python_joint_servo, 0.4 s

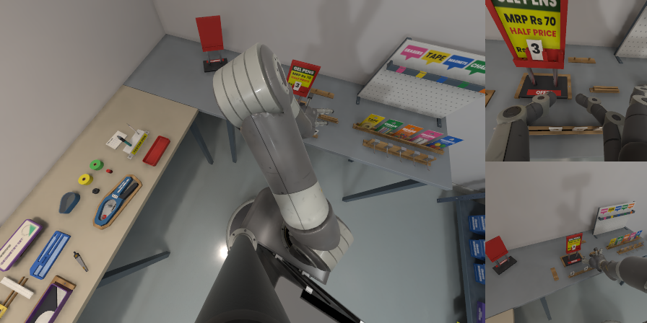R joints -74 45 -51 135 11 -41 140, 616 186 145, 83 8 -56, 12 -99 3, 35, tips 0 -30 176, 30 121 161, 0 28 178, -30 124 158. Torso joints 823. Base. Camera -12 184 816, 31 18 -93, 50 -87 0
arm.servo_j([-1.285, 0.794, -0.889, 2.359, 0.200, -0.717, 2.447])
arm.gripper.move(0.035)
arm.move_thumb(0.000, -0.030, 0.176)
arm.move_index(0.030, 0.121, 0.161)
arm.move_middle(0.000, 0.028, 0.178)
arm.move_ring(-0.030, 0.124, 0.158)
torso.move(0.823)
base.move(0.000, 0.000, 0.000)

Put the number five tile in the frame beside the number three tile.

arm.servo_j([-1.154, 0.853, -0.807, 2.430, 0.151, -0.860, 2.530])
arm.move_index(0.030, 0.127, 0.156)
arm.move_ring(-0.030, 0.125, 0.158)
